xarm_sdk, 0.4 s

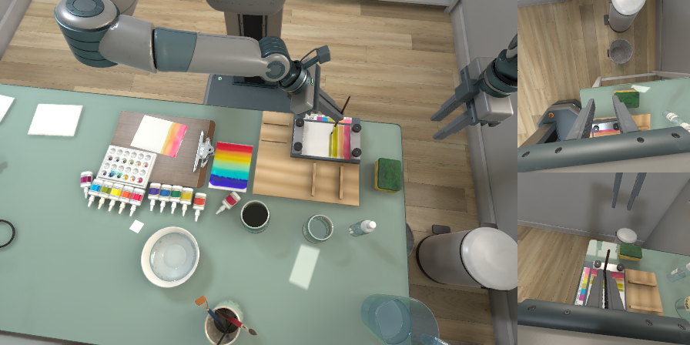R 466 305 136, 1 71 -70, 100 0 2, 5. L 496 544 178, 0 0 -100, 100 4 0, 40. Base. Camera 863 145 770, -31 -5 -95, -12 99 -1
right.set_servo_cartesian([466.0, 305.2, 135.5, 178.4, -45.6, 91.1])
right.set_gripper_position(31)
left.set_servo_cartesian([495.9, 543.5, 177.6, -179.9, 0.2, 92.0])
left.set_gripper_position(266)
base.move(0.0, 0.0, 0.0)

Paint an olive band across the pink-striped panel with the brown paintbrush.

right.set_servo_cartesian([432.6, 305.6, 131.6, 180.2, -45.0, 90.1])
right.set_gripper_position(0)
left.set_servo_cartesian([496.0, 543.8, 177.4, -179.9, 0.2, 92.0])
